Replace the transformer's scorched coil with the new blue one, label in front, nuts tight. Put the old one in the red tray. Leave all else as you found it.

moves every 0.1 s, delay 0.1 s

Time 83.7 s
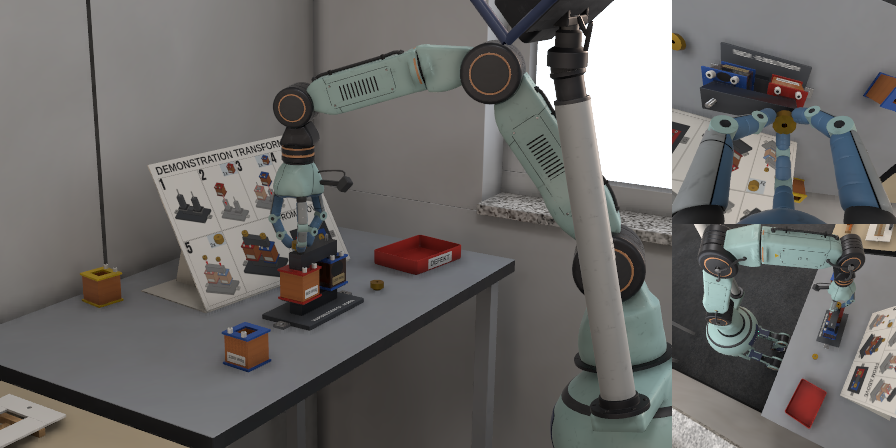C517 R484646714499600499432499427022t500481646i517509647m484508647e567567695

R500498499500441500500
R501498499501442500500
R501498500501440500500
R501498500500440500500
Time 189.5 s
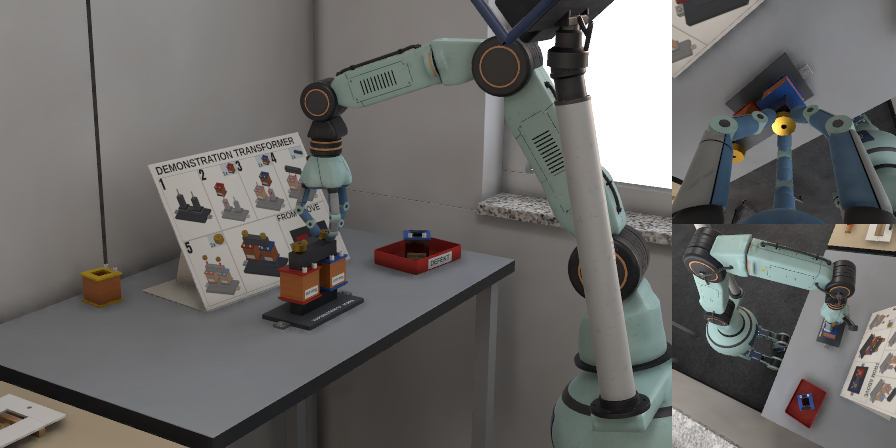C517 R496647733500600500598500482022t500481645i517507647m484510646e574564699

R500500499500470500500t500496500i504502500m497502500
R500500499500456500500t500496500m496502500
R500500500500446500500m497502500
R500500500500443500500i503503499m497501500
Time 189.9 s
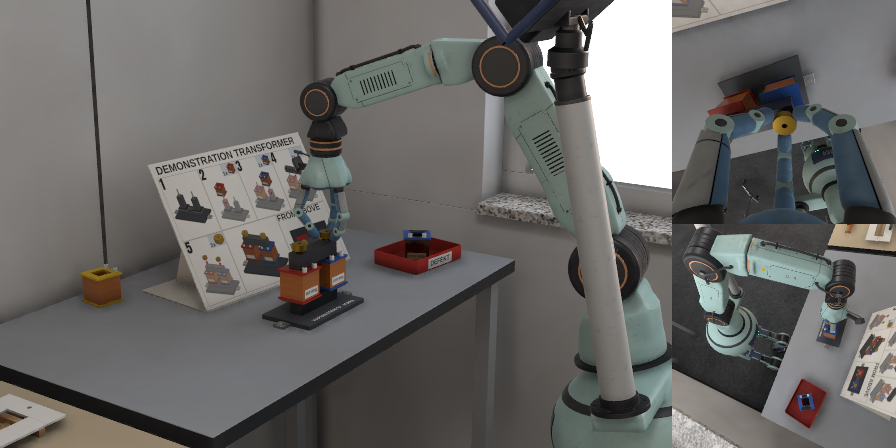C517 R496647732500600500597500525029t500477646i520509647m481512646e574564699

R500500500500441500500t500498500
R500500500500441500500t500498501i501503500
R500500500500442499500
R500500500500441499500
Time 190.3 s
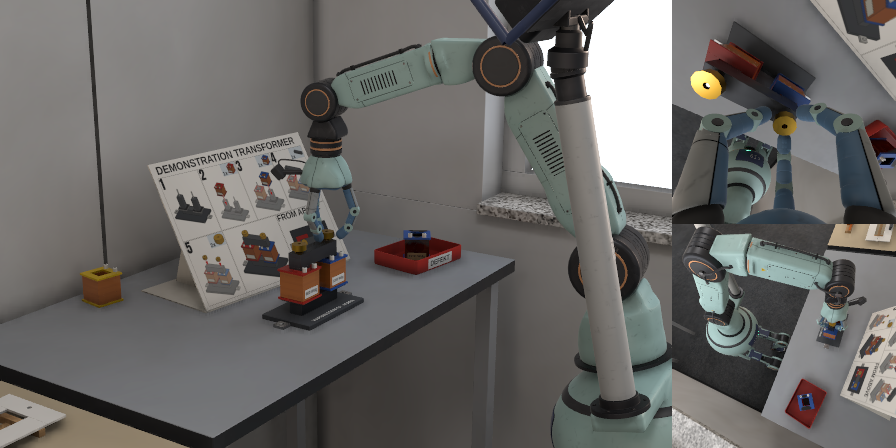C517 R496647732499600501533500595035t500474646i523512646m478513646e574564699

R500500500499441500500
R500500500499442500500
R500500501500441500500
R500500500500441500500
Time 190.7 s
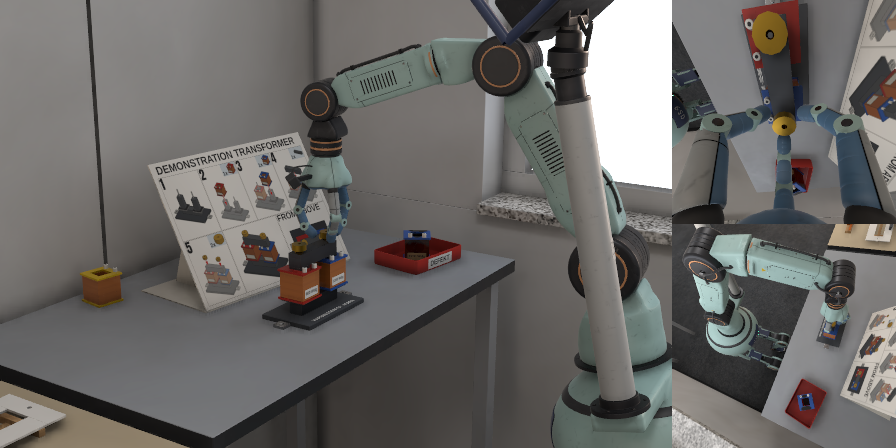C517 R496647732499600500457500590036t500474647i523513647m478513646e574564699

R500500500500442499500
R500500500500442499500
R500500500500441500500
R500500500500441500500
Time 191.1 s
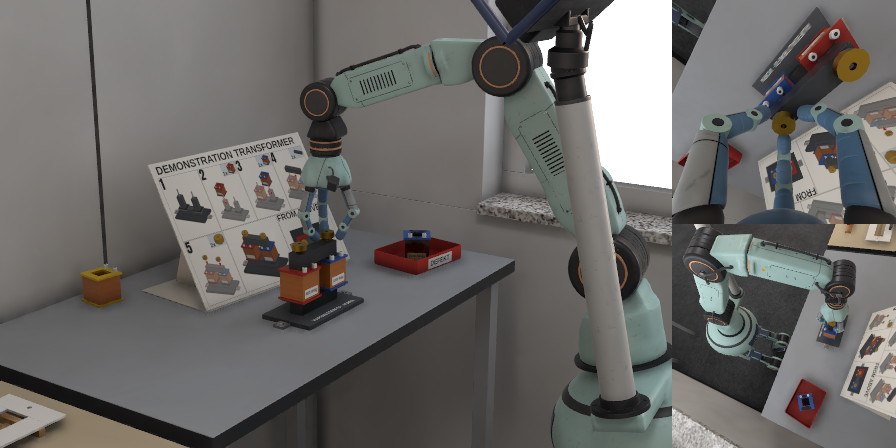C517 R496647732500600500403500524036t500474647i523513647m478513646e574564699

R500500500500442500500
R500500500500441500500
R500500500500441500500
R500500500500441499500
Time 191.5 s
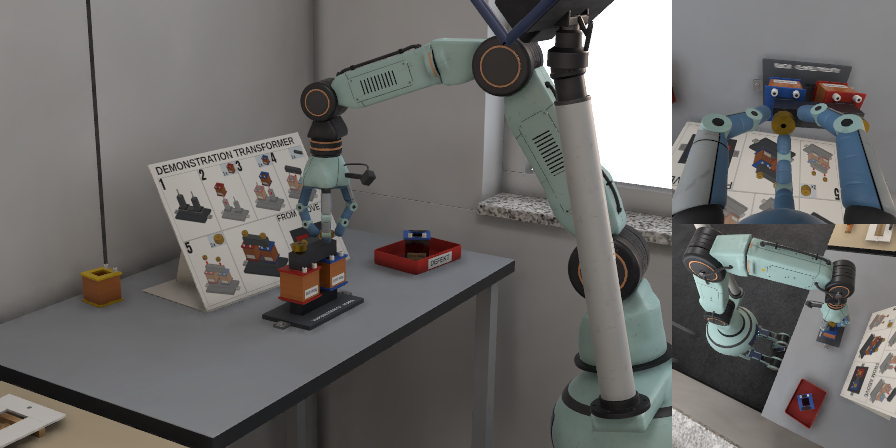C517 R496647732499600500420500439036t500474647i523513647m478513646e574564699

R500500500500441499500
R500500500500442500500
R500500500500442500500
R500500500500441500500
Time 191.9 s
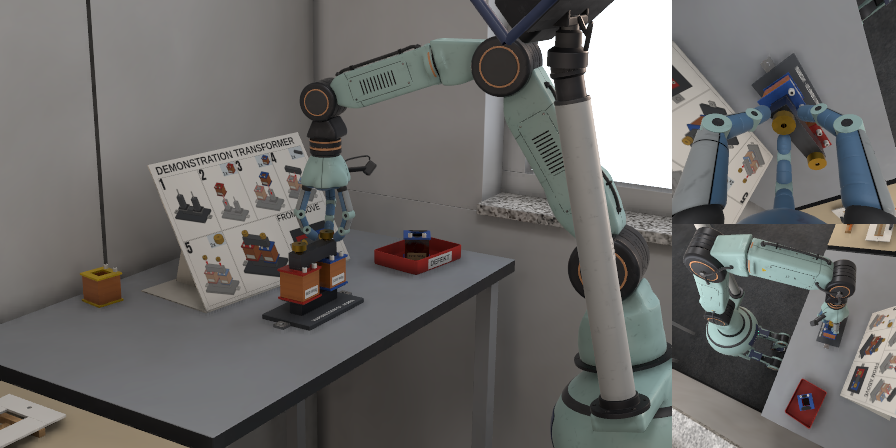C517 R496647732500600500497500400036t500474647i523513647m478513646e574564699

R500500500500444500500
R500500500500454500500
R500500500500465500500
R500500500500481500500
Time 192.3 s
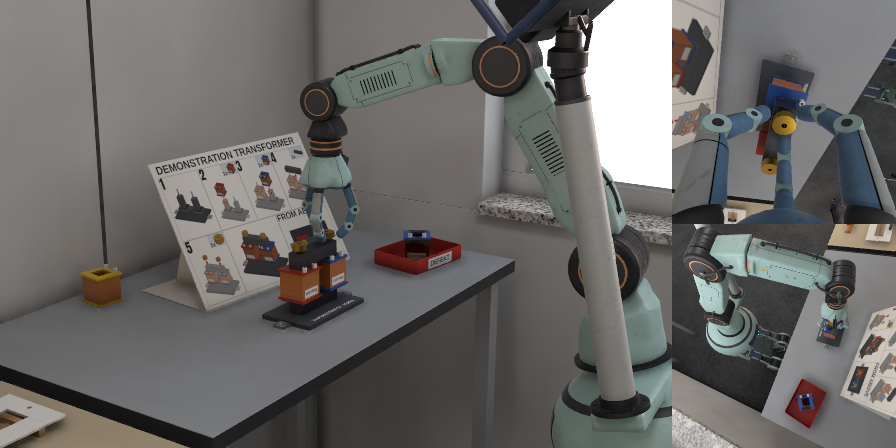C517 R496647732500600500571500429036t500474647i523513647m478513646e574564699

hold
R500500500500499500500
hold
hold
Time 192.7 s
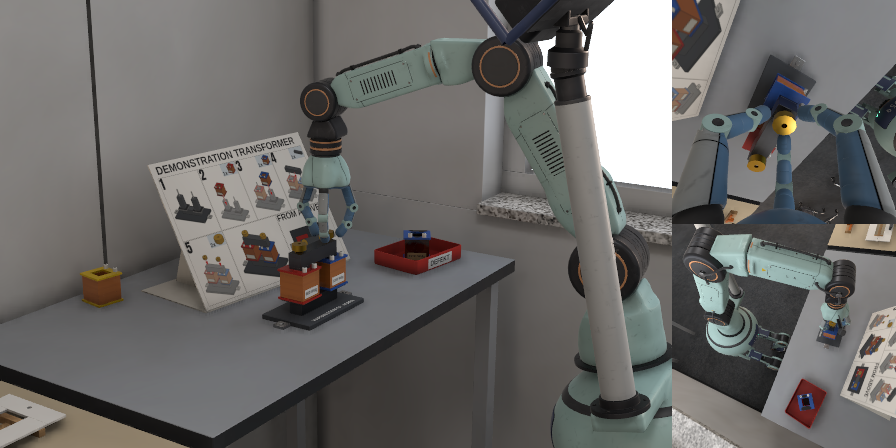C517 R496647732500600500582500442036t500474647i523513647m478513646e574564699

Rt500505500i495497500m504498500
hold
R500500500500501500500t500505500i495497500m504498500
R500500500500503500500t500505500i495497500m504498500
R500500500500514500500t500505500i495497500m504498500
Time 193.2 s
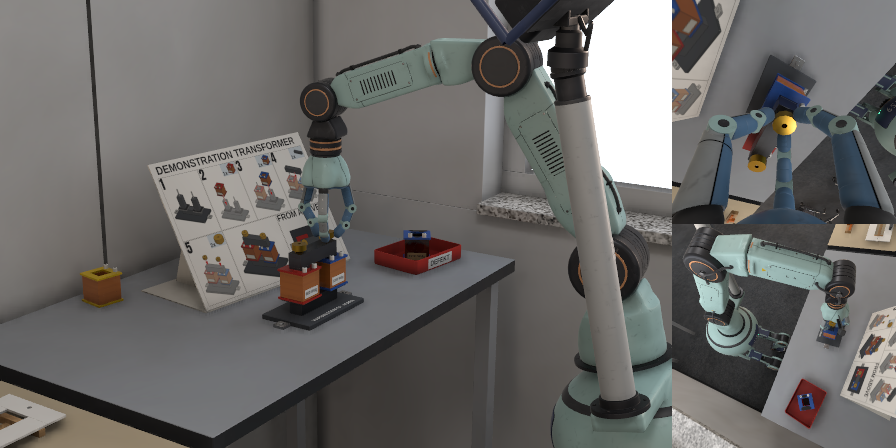C517 R496647732500600500581500441026t500479647i518510647m482511646e574564699

R500500500500527500500t500500499i499500499m504497500
R500500500500542500500t500503499i496498498m502498499
R500500500500553500500t500506497i491496496m505496497
R500500500500558500500t500510496i487494494m509494495
